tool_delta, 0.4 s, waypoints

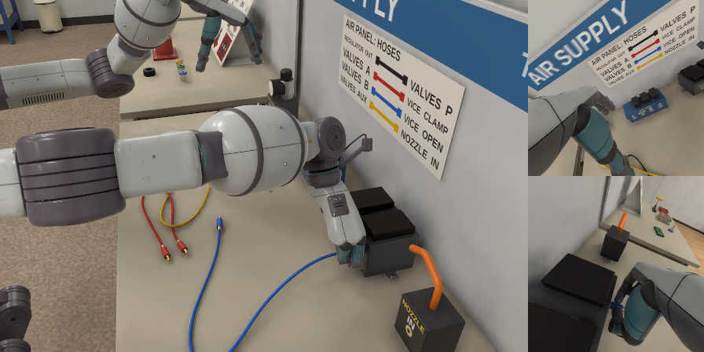R 164 641 654, 12 97 19, 16 17 -97, 1, tips 24 42 133, 27 70 136, 8 56 78. L -87 366 1034, 0 100 0, -92 0 -38, 119, tips 21 14 152, 30 -130 154, 6 -130 154. Base. Camera 678, 0 56 83, 100 1 0

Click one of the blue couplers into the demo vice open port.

R504498501500500501499t502512495i503488493m500500500 L500500500 B500500500
